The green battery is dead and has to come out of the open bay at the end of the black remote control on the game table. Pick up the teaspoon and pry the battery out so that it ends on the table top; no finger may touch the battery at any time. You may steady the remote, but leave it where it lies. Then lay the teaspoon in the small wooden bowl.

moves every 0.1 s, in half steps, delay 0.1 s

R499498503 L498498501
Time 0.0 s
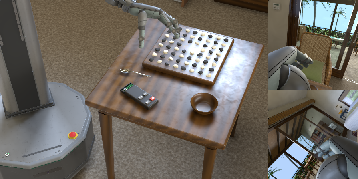C545 R358723436596486476474486404114t518487647i525624648m505625649r485625645l467623622e282750551 L519753572525565429403523487114t518513647i525376648m505376649r485375645l467377622e463740691

hold
Li501500500r500513501l500503501
Li502500500m501500500r500549492l502526508
R498498501 Li503500500m502500500r502570465l507563495
Lm503500500r503559437l509572462
Lm502500500r502527445l506546446
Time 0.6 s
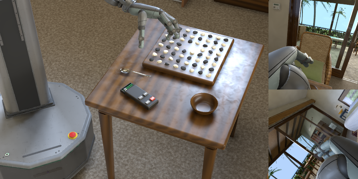C545 R358723436596486476474486404114t518487647i525624648m505625649r485625645l467623622e282750551 L519753572525565429403523487114t518513647i527376649m506376649r485425635l469408630e463740691

Lr501505470l501513457
Ll499498481
Lr501500498l500498495
R499496503 L499500503l501500498
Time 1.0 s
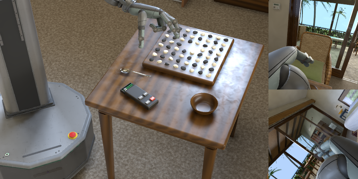C545 R358723436596486476474486404114t518487647i525624648m505625649r485625645l467623622e282750551 L519753572525565429403522487114t518513647i528376648m508376649r488452580l474454574e463740690

R499492503e502494499 Ll501500498e495496499
R499484503e502486499 Le490490499
R498476501e502478499 Le483484498
R498470501e502470499 Le477480497
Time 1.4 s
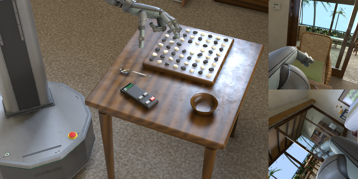C545 R358721436596486476474486404114t518487647i525624648m505625649r485625645l467623622e282749551 L519753572525565429403523487114t518513647i528376648m508376649r489452579l475453571e462739691

R498464501e502464499 Le474476494
R499458503e502458499 Le471470494
R499452503e502454499 Le471466494
R499448503e502450499 Le470462492
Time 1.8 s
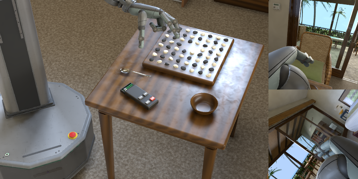C545 R358715436596486476474486404114t518487647i525624648m505625649r485625645l467623622e282743551 L519753572525565429403523487114t518513647i528376648m508376649r489452579l475453571e458735690

R499446503e502448499 Le470460492
R499444503e502446499 Le471460489
R499444503e502446499 Le473458490
R499444503e502446499 Le475458489
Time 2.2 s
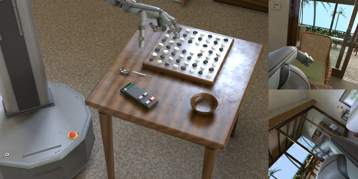C545 R358706436596486476474486404114t518487647i525624648m505625649r485625645l467623622e282734551 L519753572525565428403523487114t518513647i528376648m508376649r489452579l475453571e453728689

R498448501e502448499 Le477460488
R498452501e502452499 Le481462488
R499458503e502458499 Le485466490
R499462503e502464499 Le488472491
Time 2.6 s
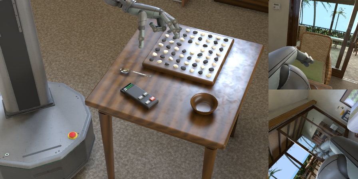C545 R358698436596486476474486404114t518487647i525624648m505625649r485625645l467623622e282726551 L519753572525565428404523487114t518513647i528376648m508376649r489452579l475453571e449721687

R499468503e502472499 Le492478493
R499476503e502478499
R499484503
hold
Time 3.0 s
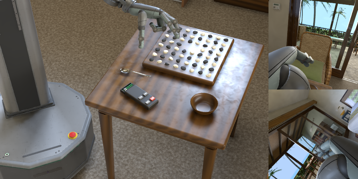C545 R358693436596486476474486404114t518487647i525624648m505625649r485625645l467623622e282720551 L519754572525565428404523487114t518513647i528376648m508376649r489452579l475453571e447717686

hold
hold
L506520510501488509500t500497501i500506501m500503500
L511544519502476520500t500493501i500509501m500507500
L515564526503466526500t500490501i500511500m500510500
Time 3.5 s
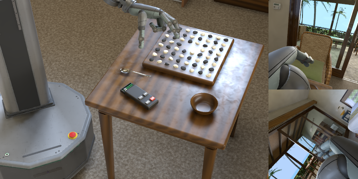C545 R358693436596486476474486404114t518487647i525624648m505625649r485625645l467623622e282720551 L519754573525566429403522485114t518512647i528378649m508376649r489452579l475453571e447716686

L511570528505464529500t500489500i500510500m500511500
L506572531507462528500t500490500i500510500m500511500
L500572532508462530500t500490500i500510500m500511500
L493570532510462529500t500490500i500511500m500511500
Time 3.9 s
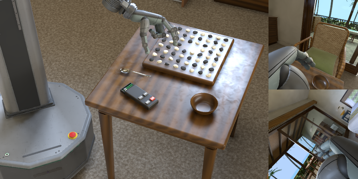C545 R358693436596486476474486404114t518487647i525624648m505625649r485625645l467623622e282720551 L522766577528571436406507466091t518499648i528392649m508389649r489452579l475453571e447719681

L488570532510464529500t500489500i500511500m500511500
L484568532511464528500t500489500i500511500m500511500
L477568532511464528500t500490500i500510500m500511500
L471564530511464528500t500490500i500505500m500505500
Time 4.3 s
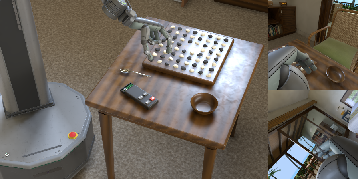C545 R358693436596486476474486404114t518487647i525624648m505625649r485625645l467623622e282720551 L520779583528579446416494447064t518486648i528406649m508403649r489452579l475453571e446722675

L465562532513464527500t500498500i500503500m500505500
L461558532516464528500t500497500m500503500
L453556531517464529500i500502500m500502500
L448552530517464529500t501487498i500507499m500505499r500500497l500500498
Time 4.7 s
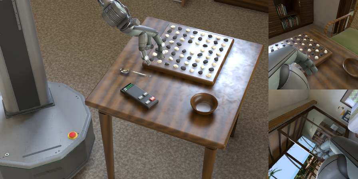C545 R358693436596486476474486404114t518487647i525624648m505625649r485625645l467623622e282720551 L515790589525587458431486429050t518479648i528412649m507411649r489452579l475453571e445724668

L443548530519466528500t500498500i500501500m500501500r499500500l501500500
L441544529520466527500i500498500
L435540528520468527500r500500501l500500501
L430534526522468527500
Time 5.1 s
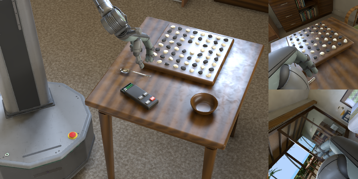C545 R358693436596486476474486404114t518487647i525624648m505625649r485625645l467623622e282720551 L505799594518594471449484415043t518474648i528414649m507413649r488452578l475453571e444726661

L427528526523468528500
L423522523525470527500
L426514519525472527500
L446508515518480520500
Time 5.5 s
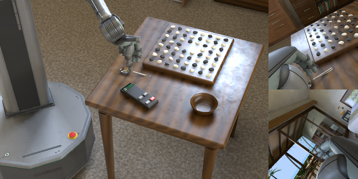C545 R358693436596486476474486404114t518487647i525624648m505625649r485625645l467623622e282720551 L492805599507599486468489406046t518476648i528412649m507413649r488452579l474453571e443728654

hold
hold
hold
hold
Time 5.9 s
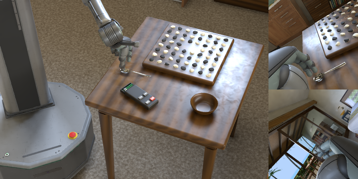C545 R358693436596486476474486404114t518487647i525624648m505625649r485625645l467623622e282720551 L485806601499600495478495403046t518476648i528412649m507413649r488452579l474453571e443728651

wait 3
L499500503
hold
hold
L498512520510504497500
L498526536519506496500
L497542548522508494500
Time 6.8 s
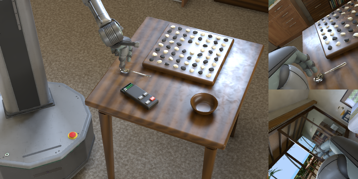C545 R358693436596486476474486404114t518487647i525624648m505625649r485625645l467623622e282720551 L485806602499600496477496403046t518476648i528412649m507413649r488452579l474453571e442728651

L497552548519508496500
L498562540512506497500
L499564531
L498548517503500498500
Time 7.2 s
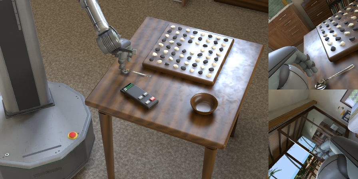C545 R358693436596486476474486404114t518487647i525624648m505625649r485625645l467623622e282720551 L485815610501600507473507404046t518476648i528412649m507413649r488452579l474453571e440729649

hold
L499506503
hold
hold
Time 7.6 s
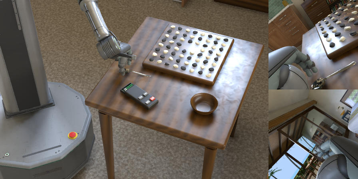C545 R358693436596486476474486404114t518487647i525624648m505625649r485625645l467623622e282720551 L485821612502600509473509404046t518476648i528412649m507413649r488452579l474453571e441729647

L501502502
L501506502
L500512500
L500514500
L500514500
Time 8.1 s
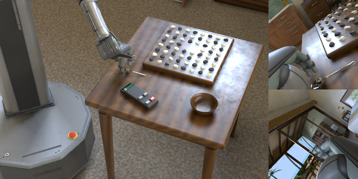C545 R358693436596486476474486404114t518487647i525624648m505625649r485625645l467623622e282720551 L485822612502600509473509404046t518476648i528412649m507413649r488452579l474453571e441729646

L500512500
L500512500
L499500503
L499498503
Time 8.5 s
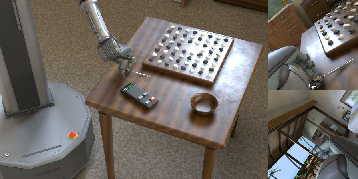C545 R358693436596486476474486404114t518487647i525624648m505625649r485625645l467623622e282720551 L485824612502600509473509404045t518475648i528412649m507413649r488452579l474453571e442729645

hold
hold
hold
hold
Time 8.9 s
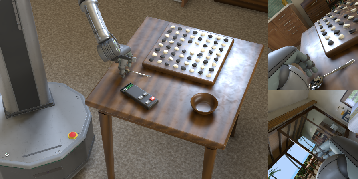C545 R358693436596486476474486404114t518487647i525624648m505625649r485625645l467623622e282720551 L485824612502600509473509404046t518476648i528412649m507413649r488452579l474453571e441729645

L501500502t499499500i500501500m500501500
L501502502498502501500t500495500i500504500m500504500
Lt500494500i500505500m500505500
L499504503t500494500i500505500m500505500
Lt500495500i500505500m500505500
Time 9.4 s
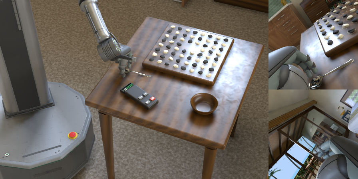C545 R358693436596486476474486404114t518487647i525624648m505625649r485625645l467623622e282720551 L485824612502600508472508404039t518473648i528416649m507416649r488452579l474453571e441729645

L500504504t500495500i500505500m500505500
Lt500494500i500505500m500505500
Lt500494500i500505500m500505500
L500504504502498499500t500493499i500505500m500505500
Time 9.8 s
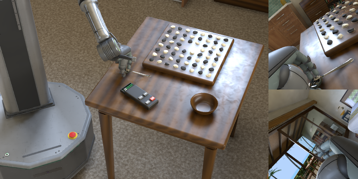C545 R357693436596486476474486404114t518487647i525624648m505625649r485625645l467623622e282720551 L485824612502600507472507404029t518469649i528422649m507423649r488452579l474453571e441729646

Lt500493499i500505500m500505500
Lt500498499i500503500m500501500
Lt501486496i499506498m500505497r500500499l501500499
L500504504t503474492i498511496m499511495r500500496l501500497
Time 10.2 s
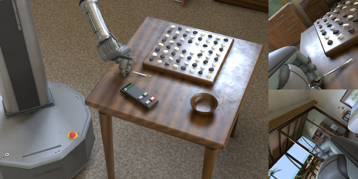C545 R358693436596486476474486404114t518487647i525624648m505625649r485625645l467623622e282720551 L485824612502600507473508404024t518467649i528426650m507426650r488452579l474453571e441729645

Lt504465487i497516494m499515493
Lt504470489m499515493r500500496l501500497
Li499512496m500510496r500500497l501499497
Lt502482493r500500497
